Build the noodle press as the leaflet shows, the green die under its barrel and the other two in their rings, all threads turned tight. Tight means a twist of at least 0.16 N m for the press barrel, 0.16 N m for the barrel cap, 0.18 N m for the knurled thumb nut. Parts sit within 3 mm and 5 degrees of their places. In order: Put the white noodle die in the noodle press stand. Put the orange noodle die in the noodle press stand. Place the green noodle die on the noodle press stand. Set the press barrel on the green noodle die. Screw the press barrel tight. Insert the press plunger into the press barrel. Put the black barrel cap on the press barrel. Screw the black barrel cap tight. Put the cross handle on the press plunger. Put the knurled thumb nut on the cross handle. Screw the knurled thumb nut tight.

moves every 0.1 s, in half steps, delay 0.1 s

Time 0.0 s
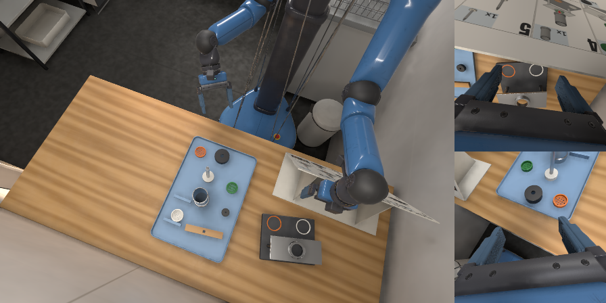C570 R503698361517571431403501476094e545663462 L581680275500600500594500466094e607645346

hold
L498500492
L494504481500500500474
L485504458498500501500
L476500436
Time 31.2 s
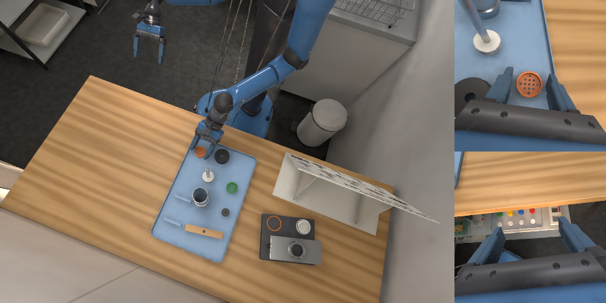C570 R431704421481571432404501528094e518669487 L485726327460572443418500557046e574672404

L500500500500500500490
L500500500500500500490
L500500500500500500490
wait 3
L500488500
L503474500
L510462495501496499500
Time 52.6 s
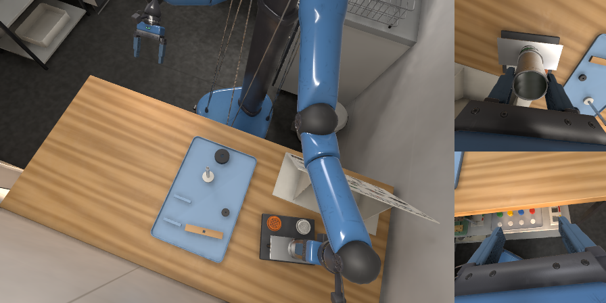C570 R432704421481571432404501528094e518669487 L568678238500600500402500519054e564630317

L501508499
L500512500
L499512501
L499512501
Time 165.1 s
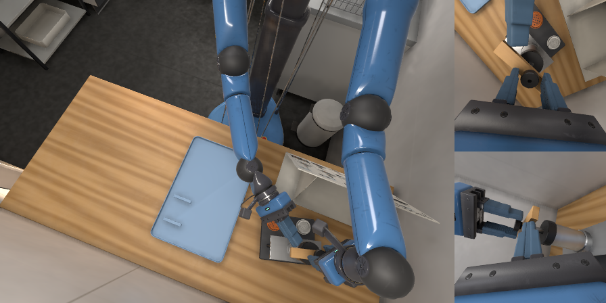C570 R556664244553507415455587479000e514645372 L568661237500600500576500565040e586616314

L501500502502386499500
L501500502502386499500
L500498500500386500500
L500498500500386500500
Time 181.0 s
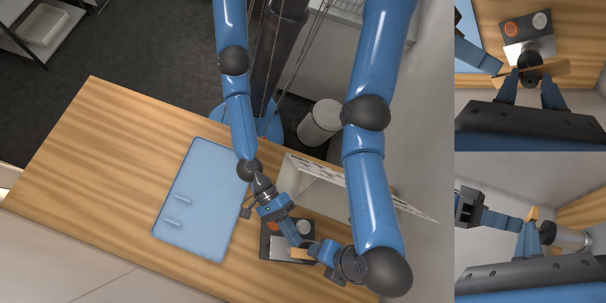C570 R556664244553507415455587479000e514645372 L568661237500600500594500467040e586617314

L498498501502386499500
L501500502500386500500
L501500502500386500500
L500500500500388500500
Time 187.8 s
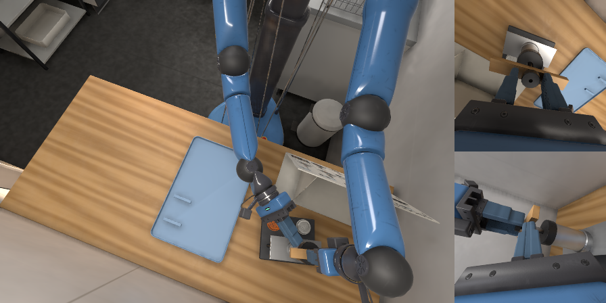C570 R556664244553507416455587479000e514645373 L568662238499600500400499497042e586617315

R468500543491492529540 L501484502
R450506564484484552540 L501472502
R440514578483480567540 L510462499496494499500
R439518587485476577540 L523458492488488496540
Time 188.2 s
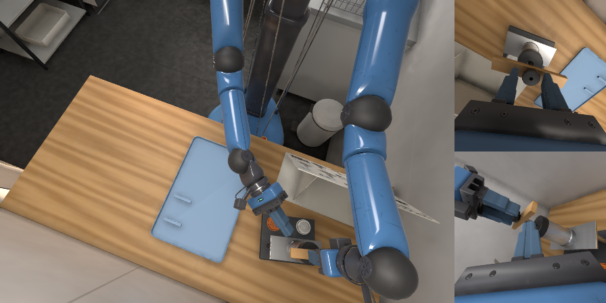C570 R548665255556516419435569468006e508656384 L568657237499600500400499497042e586616314

R444516594492474579540 L549462487478476491540
R445510598499472577540 L573466483466466487540
R445508604504472573540 L589472488458462483540
R448508607508474565538 L596476496455462482540
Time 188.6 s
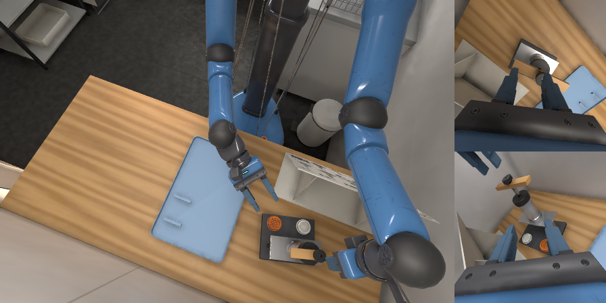C570 R535668276553545428416521451063e504664396 L580649234509598480403504476055e590627319

R459510584507482544500 L597478511455466480532
R474512553505490521500 L597478523457470479500
R486508526 L595480537459476480500
L594482546459480480500
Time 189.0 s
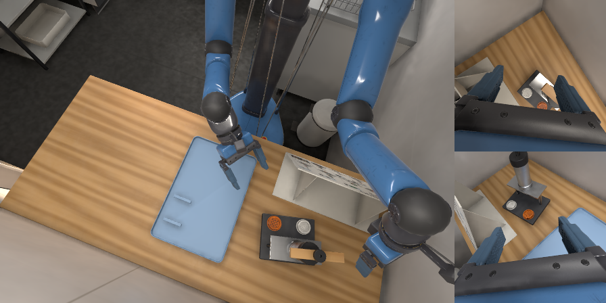C570 R527670292545562436418500442094e503666402 L602644238530583454413504452094e595644331

L596484551462484482500
L594486552467488484500
L575490539480494490500
L548496523490498495500
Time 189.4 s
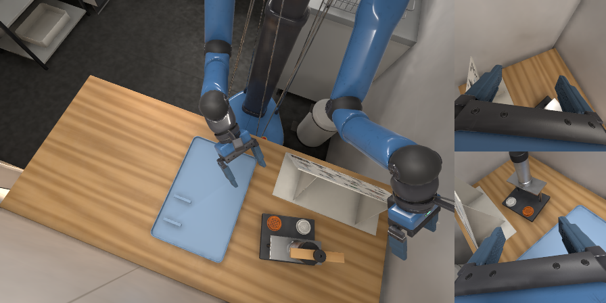C570 R527670292546562436419500442094e503666402 L622641249544565438419500442094e601657345

L522500509
L505502502
hold
hold
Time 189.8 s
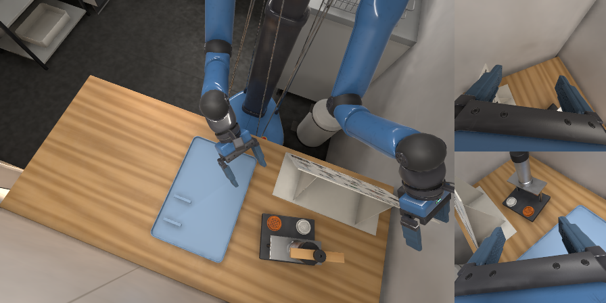C570 R527670292546562436419500442094e503666402 L626640251545562436419500442094e602659347

hold
hold
R501498504
R501498504
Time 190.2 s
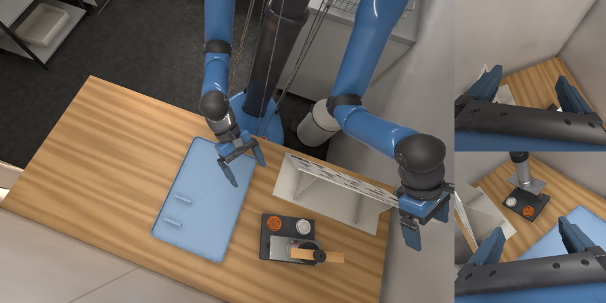C570 R527670292546562436419500442094e503666402 L626641251546562436419500442094e602659347

hold
hold
hold
hold
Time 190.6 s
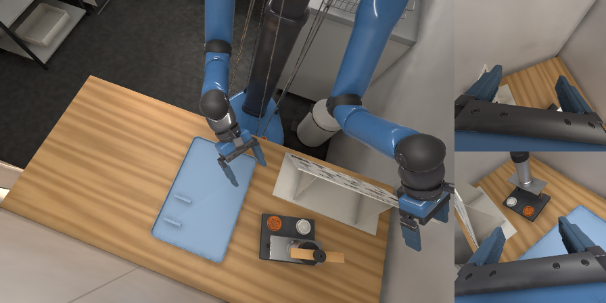C570 R527670292546562436419500442094e503666402 L626641251546562436419500442094e602659347

hold
hold
hold
hold
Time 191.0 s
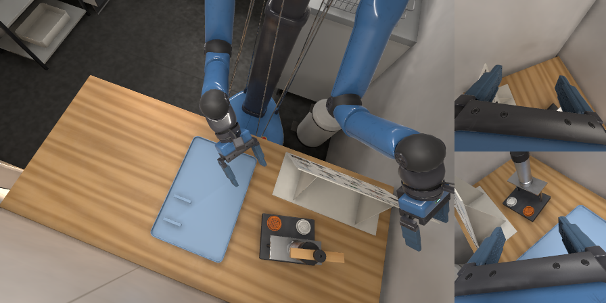C570 R527670292546562436419500442094e503666402 L626641251546562436419500442094e602659347

hold
hold
hold
hold
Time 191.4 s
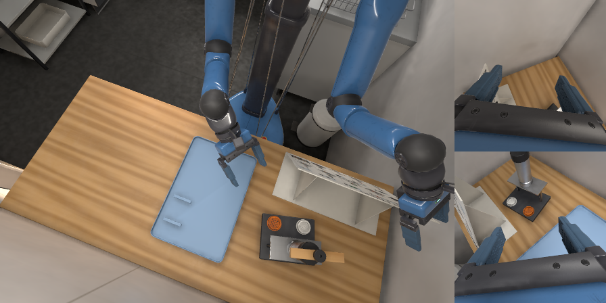C570 R527670292546562436419500442094e503666402 L626641251546562436419500442094e602659347

done
